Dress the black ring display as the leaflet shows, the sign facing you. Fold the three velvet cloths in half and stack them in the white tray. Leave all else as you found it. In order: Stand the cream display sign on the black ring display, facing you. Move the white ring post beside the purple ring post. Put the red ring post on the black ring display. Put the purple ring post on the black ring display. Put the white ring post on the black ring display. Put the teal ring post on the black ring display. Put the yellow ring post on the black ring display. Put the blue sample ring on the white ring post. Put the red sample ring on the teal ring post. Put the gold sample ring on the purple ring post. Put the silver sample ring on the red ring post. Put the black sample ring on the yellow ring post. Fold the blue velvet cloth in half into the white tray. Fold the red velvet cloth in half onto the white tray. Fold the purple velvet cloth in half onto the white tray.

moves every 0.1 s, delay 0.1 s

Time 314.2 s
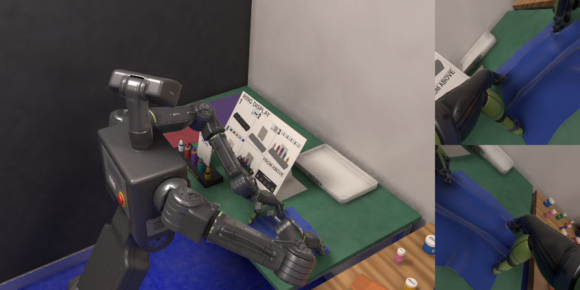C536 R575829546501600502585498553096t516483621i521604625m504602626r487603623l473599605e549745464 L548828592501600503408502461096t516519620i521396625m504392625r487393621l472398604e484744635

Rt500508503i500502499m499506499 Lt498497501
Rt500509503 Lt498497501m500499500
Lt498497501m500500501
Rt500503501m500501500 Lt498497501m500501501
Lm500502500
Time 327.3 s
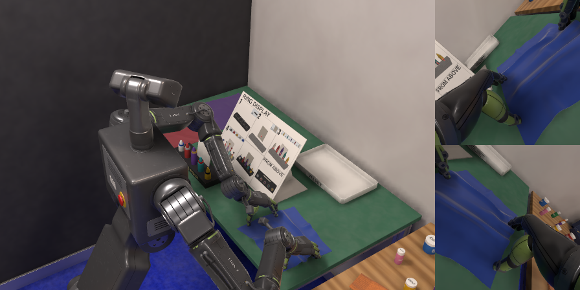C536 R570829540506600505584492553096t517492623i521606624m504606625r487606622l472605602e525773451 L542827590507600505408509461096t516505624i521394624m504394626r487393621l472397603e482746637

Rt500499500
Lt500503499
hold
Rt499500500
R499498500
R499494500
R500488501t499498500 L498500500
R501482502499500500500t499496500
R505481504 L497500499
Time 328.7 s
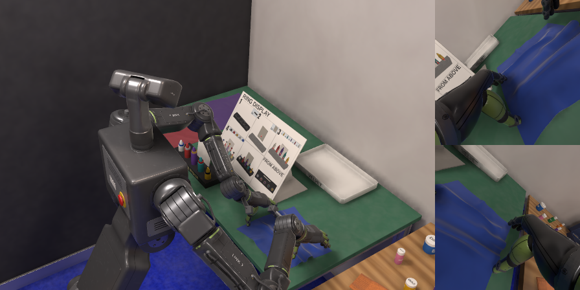C536 R579821546505600504585493552096t515488623i521606624m504606625r487606622l472605602e531773459 L542827590507600505408509461096t516505623i521394624m504394626r487393621l472397603e482746637

R529497521501502499500 L496501499
R529497521e510503532
R529497522500502499500
R528497522 L497501499
R527499520500502499500 L496501499
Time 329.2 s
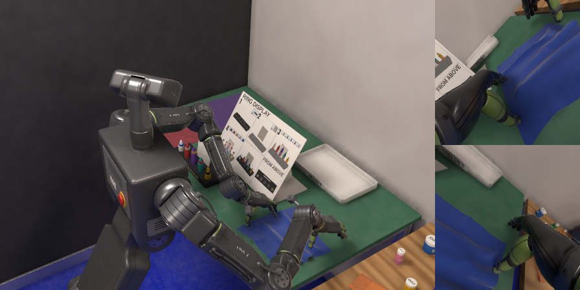C536 R596820558506600505587493549096t515488623i521606624m504606625r487606622l472605602e537774475 L542827589507600505408508461095t516504624i521394624m504394626r487393621l472397603e482746637

R520506514 L496501499500500499500
R512512509 L496501499e501499499
R506514505
R503513503 L496501498
R501510501 Lt501505499
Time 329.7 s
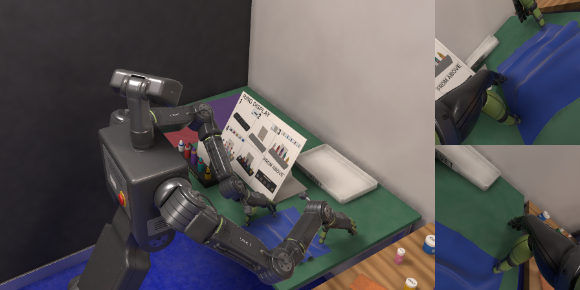C536 R606825565506600504588492548096t515488623i521606624m504606625r487606622l472605602e540773486 L541827589507600505408509461094t516503624i521394624m504394626r487393621l472397603e482745637

R499506500 L496501499
R499503500
R499501500
R499500500
hold
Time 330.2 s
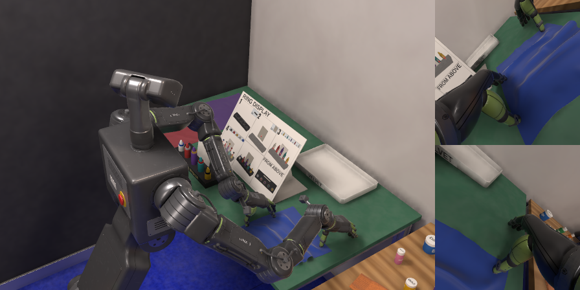C536 R606829565507600504588492547096t515488623i521606624m504606625r487606622l472605602e539773488 L540827589508600505408509461094t516503624i521394624m504394626r487393621l472397603e482746637

hold
hold
Lt501505499
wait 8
Rt500501500 Lt502505499
Rt500502500 L498501499
hold
Rt501503500
R500499501t501504501
R501500501
R502500502t500503501
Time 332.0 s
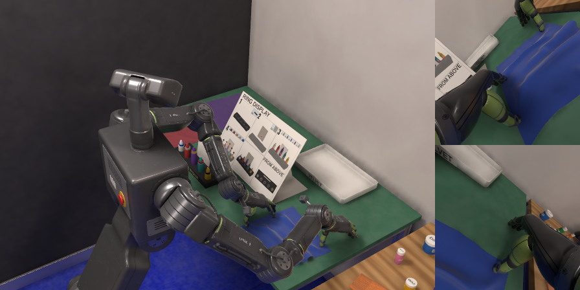C536 R607829565507600504588492547096t516490623i521606624m504606625r487606622l472605602e539773488 L540827589507600505408509461094t516503623i521394624m504394626r487393621l472397603e482746637

R502500502
R503500503e503496505
R504500503e505494504
R505499503t500504501e504495505
R504499503501500499500e502497506
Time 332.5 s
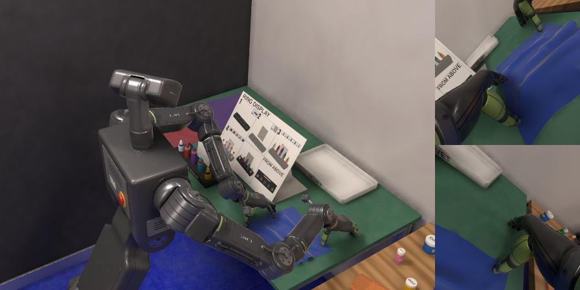C536 R609829566506600504588492547096t516488623i521606624m504606625r487606622l472605602e541772490 L540827589507600505408509461095t516504623i521394624m504394626r487393621l472397603e482746637

R504499503
R504500502
R504500503 Lt502504500
R504500503
R504500503e504495506
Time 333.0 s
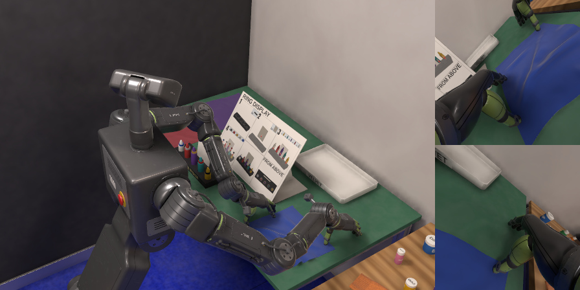C536 R611829568507600505588492548096t515489623i521606624m504606625r487606622l472605602e542770493 L540827589507600505408509461095t517504623i521394624m504394626r487393621l472397603e482746637

R504500503e505493506
R505500502e504494506
R504500503
R504500503
R504500502 Lt502504499
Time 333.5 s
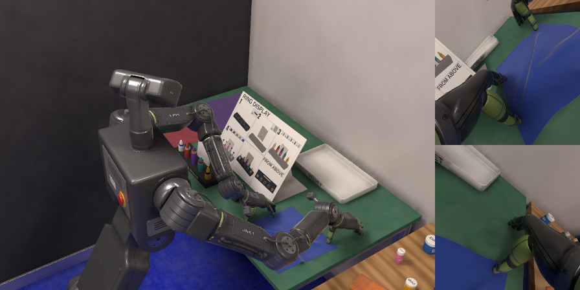C536 R614829569506600505588492548096t515489623i521606624m504606625r487606622l472605602e544767495 L540827589507600505408509461095t517504624i521394624m504394626r487393621l472397603e482746637

R503500502
R503500502
hold
hold
hold
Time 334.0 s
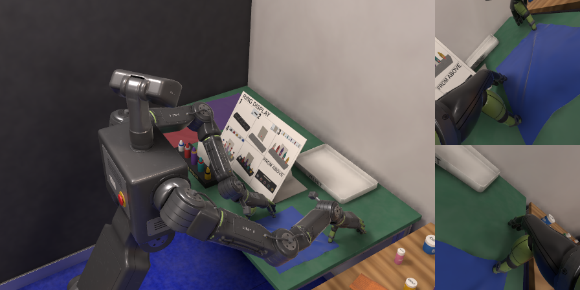C536 R615829570506600505588492547096t516489623i521606624m504606625r487606622l472605602e544767498 L540827589507600505408509461095t517504623i521394624m504394626r487393621l472397603e482746637

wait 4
Rt499503500
hold
hold
hold
Rt499504501
Rt499503501
hold
Rt499504501
R498496499500500500500 L499498500
R498492499 L499495500500500500500
R498489499500500500500t500502500 L501492501
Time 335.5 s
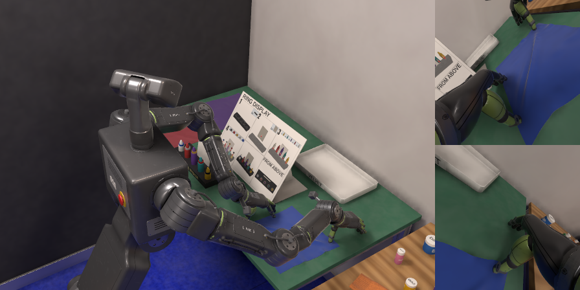C536 R615829570506600505588492547096t515490623i521606624m504606625r487606622l472605602e544766497 L540827589507600505408508461096t518505623i521394624m504394626r487393621l472397603e482746637

R497488499499500501500t500497500 L501490501500500501500t498504501
R497491499 L500493501t497504501
Lt497503500
Rt501499500
hold
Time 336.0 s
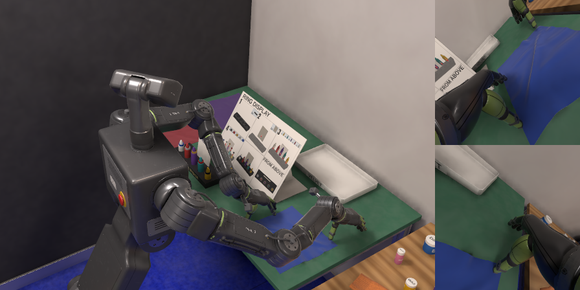C536 R615825570505600504588494547096t514489623i521606624m504606625r487606622l472605602e545765496 L541824589506600505408507461096t516512623i521394624m504394626r487393621l472397603e482744638

hold
R493498496t500506501i500495501m500496500r500496500l500497502 L500498500t500495501i500503501m500503499r500504500l500503502
R487498492t500516501i500483502m500488500r500488500l500491505 L502499500499499500500t500487501i500512501m500512499r500513500l500510505
R480498487500499500500t500515501i500484501m500488500r500488500 L504499501t500486501r500513500l500510505
R475498485500499501500t500512500i500487500m500488500r500488500l501490504 L505499501499499501500i500511499m500513500r500512500l500510504
R472499483t500512500i500489500m500488500r500488500l501489503 L506499501i500511499m500513500r500513500l500511502
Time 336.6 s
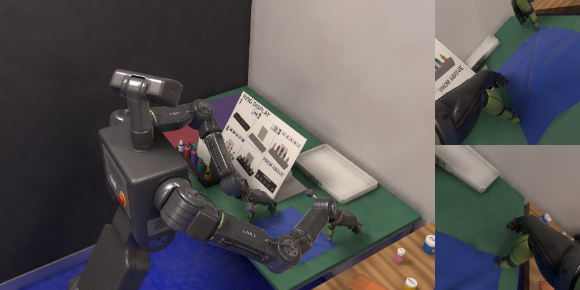C536 R610824567505600504588493548077t515502624i521591626m504596625r488596622l472597606e544766490 L542824589506600504409507460082t515502624i521406626m504404625r487405621l472405607e483744637

R472499483499499501500t500512500i500489500m500488500r500488500 L506499501500499501500i500512500m500513500r500513500l500512501
R473499483499499502500t500506500i500495500m500488500r500489500l500492501e493505477 L506499502500499501500t500497498i500507500m500511500r500511500l500504500
R473498484t500503500i500496500m500495500r500495500l500494500 L506499502499499501500t500491499i500506500m500505500r500505500l500503500
R472499484500499501500t500499500i500499500m500501500r500497500l500494500 L506499502499499501500t500488500i500504500m500503500r500502500
R472498484499499501500t500506500i500495500m500500499l500497500 L505499502t500497500e504497496
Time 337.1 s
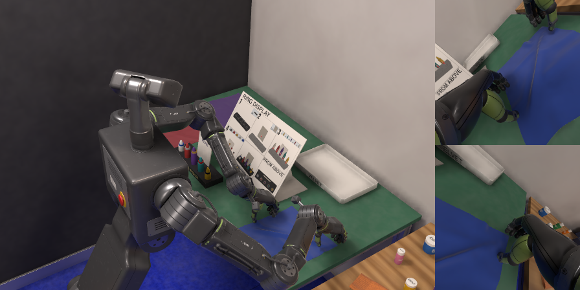C536 R596824558503600503587495549050t515514624i521579625m504579625r488579622l473583609e540769475 L546824590503600503409504459057t515492624i521419625m504421625r487422621l472418609e484744636

R472499483499499502500t500502500i500499500m500497500 L505499501500500501500t500491500i500507500m500504500
R474499484t500507499i500496500m500496500 L504500501t500497500i500501500m499500500
R478501487t500499500i500501500m500498500 L502501501500499501500t500488499i500505500m500502500
R483502491500499501500 L499502501t500501500i500497500m500499500
R489504495 L498502501
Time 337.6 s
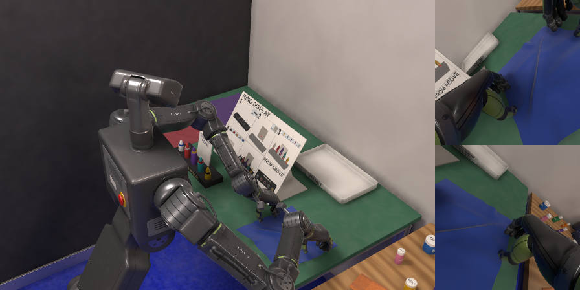C536 R582824549502600503587497550042t515519624i521575625m504577625r488578622l473580609e536768463 L548825590501600503409502458042t515481624i521425625m504423625r487422621l472420610e485743635

R493505497 L498503501
R495505498 L499502501
R496503498 L499501500
R497501499
hold
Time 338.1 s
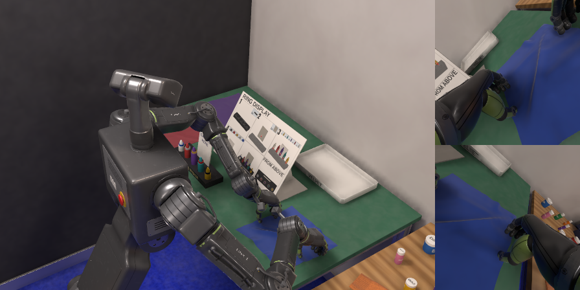C536 R579827547501600503586498551045t515517624i521577625m504577625r488578622l473580609e535769460 L548826590501600503410502457046t515483624i521423625m504423625r487422621l472420610e485744634

hold
R499500501 L500500501
R499501500 L500501501
R499502500 L500502501
R498502500 L501502501
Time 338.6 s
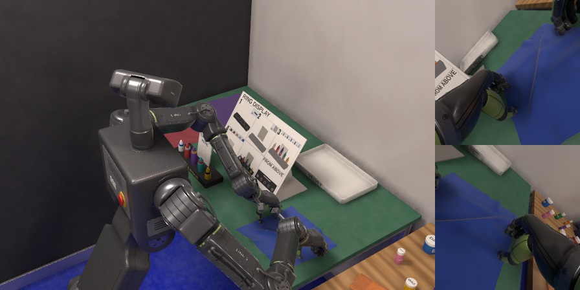C536 R579828547501600503586498551045t515517624i521577625m504577625r488578622l473580609e535769460 L549827591501600503410502457046t515483624i521422625m504423625r487422621l472420610e485744634

R498502500 L501502501
R498502500 L500502500
hold
hold
hold
Rt500505500i500494500m500495500r500494500l500494500 L499501501t501494500i500505500m500505500r500506500l500504500
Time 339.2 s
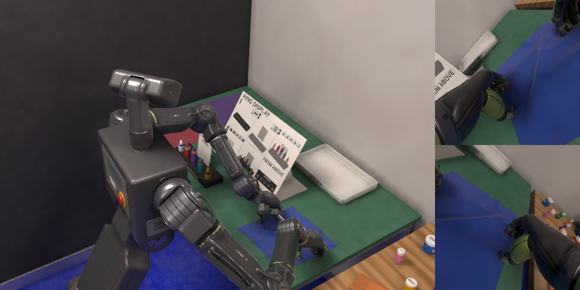C536 R578829547501600503586498551045t515517624i521577625m504577625r488578622l473580609e534770460 L549828591501600503410502457047t514484624i521422625m504423625r487422621l472420610e485745633

Rt500503500i500498500m500499500 Lt501496500i500501500m500500501l500506500
Rt501513498i500494499m500498500r500494500l500495500 L499501501500500499500t501487499i500505500m500502500
Rt501522495i500491498m500496499r500496500l500497500 Lt502478496i500509499m500504499r500503500l500504500
Rt502524494i500489498m500494499 Lt503475494i500511498m500506498
Rt501517495i500491498m500493499r500496500l500496500 Lt502480495i500510498m500507499r500504500l500504500
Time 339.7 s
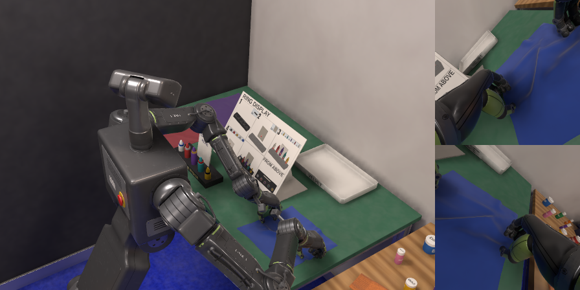C536 R578829547501600503586498551023t516532622i521568624m504572624r488571622l473573609e534770460 L549828591501600502409502458026t515470623i521431625m504427625r487428621l472427610e485745634

Rt501509498i500493499m500494500r500495500l500495500 Lt501489497i500508498m500507499r500505500l500505500
Rt500505499i500494499m500495499r500495500l500495500 Li500506499m500506500r500506500l500505500
Rt500504500i500495500m500495500r500495500l500495500 Lt498516505i500495502m500502501r500502500l501501500
Rt499500501i500497500r500496500l500496500 Lt499509504i500496502m500498501r500503500l501503500
Rt499497502i500499500r500496500l500496500 Lt498514504i500494502m500500501r500499500l500499500
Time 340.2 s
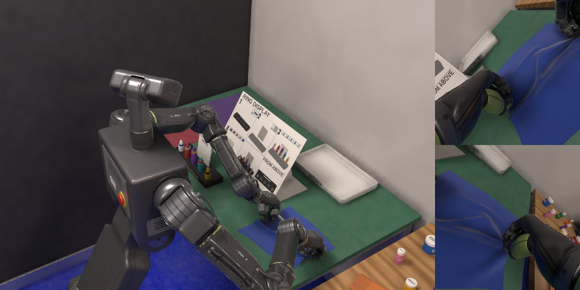C536 R578829547501600503586498551001t517545619i521559623m504563624r488564622l472566609e534770460 L550828591502600503409503458013t516463622i521437624m504434624r487434621l472432610e485745634

Rt499495503i500500501r500496500l500496500 Lm500500501
Rt499492503i500502501m500500501 L499499500t499508502i500496501r500498500
Rr500498500l500498500 Lt500507502i500497501
Rr500498500l500498500 Lt500507502m499500501
Rt499496502i500501501
Lt500507501
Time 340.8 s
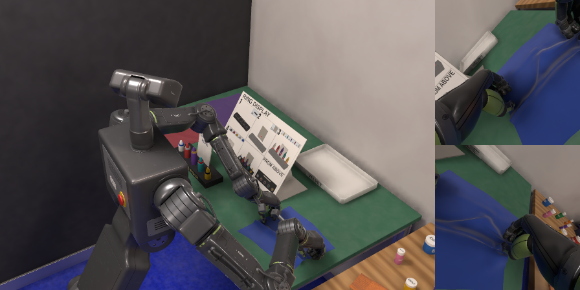C536 R578829547501600503586498551009t516537622i521561624m504561624r488558622l472560609e534770460 L550828591502600503410503457022t515470624i521433626m504434626r487433622l472431610e485745634

Rt500497501 Lt500507501
R498499500i500499500m500500501r500499500l500499500 Lt500507501i500501500m500499500
R498498500 L498500500t500512501i500496500m501494500r500495500l500495500
R499493500t500495501i500502500m500502500r500503500l500503500 L498495500t501513501m501493500
R499488500500499500500t500491501i500507500m500506500r500509500l500509500 L498489500t501513500
R499484500501499500500t500488501i500510500m500509500r500510500l500514500 L499485501500500500500t500505500m500499500
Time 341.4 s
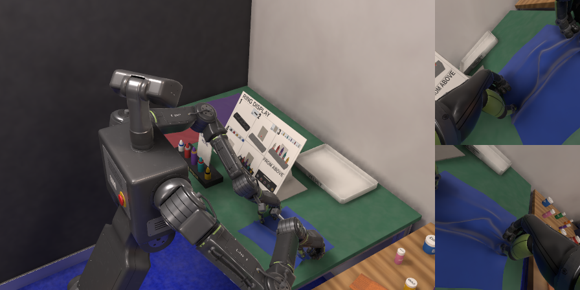C536 R578828547500600503586498551014t515533624i521562625m504563625r488559622l472561609e534769460 L549827591501600502409502458038t515481625i521429626m504428626r487429622l472427610e485745634

R499485500501499501500i500508500r500509500 L499485501t500496500
R499491501r500507500 L499491501t500494500
R499496501
hold
L499498500t500498500
